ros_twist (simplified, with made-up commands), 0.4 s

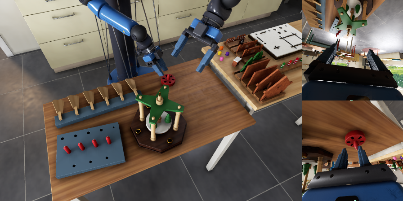R 386 -171 796, 58 13 -81, -21 98 0, 33. L 591 -310 1076, -6 -69 -72, 100 -9 0, 94. Base. Camera 836 -761 1512, -41 45 -79, 75 66 -1

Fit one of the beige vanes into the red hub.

right_twist: {linear: {x: -0.045, y: -0.203, z: 0.034}, angular: {x: -0.03, y: 0.79, z: -0.82}}
right_gripper: {position: 0.034}
left_twist: {linear: {x: 0.000, y: 0.000, z: 0.000}, angular: {x: 0.00, y: 0.00, z: 0.00}}
left_gripper: {position: 0.094}
cmd_vel: {linear: {x: 0.000, y: 0.000}, angular: {z: 0.000}}
